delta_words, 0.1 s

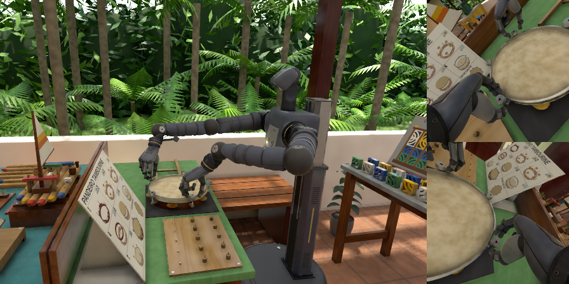R -270 509 1240, 0 100 0, -29 0 -96, 34, tips 15 22 124, 23 71 126, 6 71 125, -10 41 66, -21 39 60. L -63 511 1062, 0 100 0, 100 0 -6, 34, tips 15 -22 124, 23 -71 126, 6 -71 125, -10 -40 66, -21 -39 59. Base. Camera 581, 1 26 97, 100 -4 0

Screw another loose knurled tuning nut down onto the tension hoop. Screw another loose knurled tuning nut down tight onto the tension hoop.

R down 1 tipaway 0 close 1t500500500i500500500m500500500r500500500l500500500 L left 1 near 1 ccw 25 close 1t500500500i500500500m500500500r500500500l500500500 B500500500
